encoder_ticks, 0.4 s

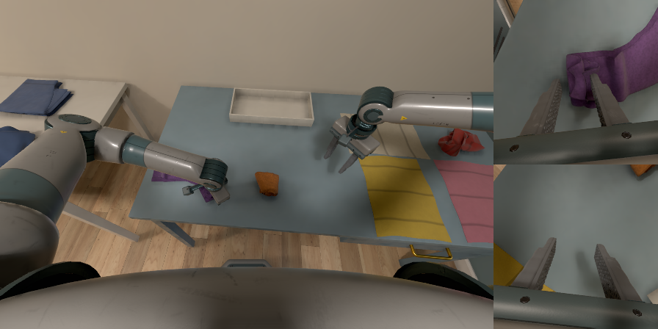R joints 86 57 -108 118 -103 72 -59, 503 -313 988, 1 0 -100, 84 55 1, 60. L joints 65 27 -112 117 45 -83 47, 444 127 842, 18 13 -98, 80 56 22, 45. Torso joints 872. Base. Head 0 58. Camera 125 -1 1583, 53 0 -85, 0 -100 0
3021,2700,822,3396,872,2868,1372,60,2793,2360,773,3383,2558,1109,2582,45,872,0,0,2048,2048,2707

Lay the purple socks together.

3021,2700,822,3396,872,2868,1372,60,2790,2363,774,3379,2560,1118,2576,45,872,0,0,2048,2050,2707
